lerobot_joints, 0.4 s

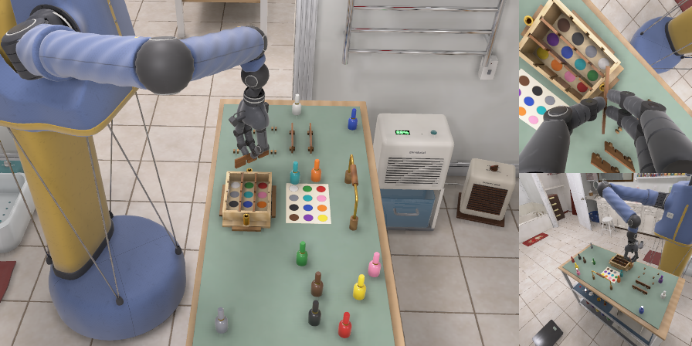R joints 111 25 -114 120 -69 11 36, 617 -58 115, -4 -2 -100, -83 55 2, 0, tips 0 -11 176, 15 11 178, -15 11 178. Torso joints 691. Base. Camera 1113 -1448 1309, -24 71 -66, 95 32 0
{"j1.pos": 110.9, "j2.pos": 25.4, "j3.pos": -114.3, "j4.pos": 120.4, "j5.pos": -69.0, "j6.pos": 10.7, "j7.pos": 36.2, "grip.pos": 0, "thumb_x.pos": 0.0, "thumb_y.pos": -11.4, "thumb_z.pos": 176.1, "index_x.pos": 15.2, "index_y.pos": 10.8, "index_z.pos": 177.9, "middle_x.pos": -15.2, "middle_y.pos": 10.6, "middle_z.pos": 177.9, "t1.pos": 691.3, "forward.pos": 0.0, "left.pos": 0.0, "turn_left.pos": 0.0}

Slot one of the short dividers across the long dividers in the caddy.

{"j1.pos": 110.9, "j2.pos": 30.7, "j3.pos": -114.8, "j4.pos": 119.5, "j5.pos": -71.5, "j6.pos": 11.6, "j7.pos": 47.5, "grip.pos": 0, "thumb_x.pos": 0.0, "thumb_y.pos": 3.4, "thumb_z.pos": 169.0, "index_x.pos": 15.2, "index_y.pos": -0.5, "index_z.pos": 173.4, "middle_x.pos": -15.2, "middle_y.pos": -1.8, "middle_z.pos": 172.6, "t1.pos": 691.9, "forward.pos": 0.0, "left.pos": 0.0, "turn_left.pos": 0.0}
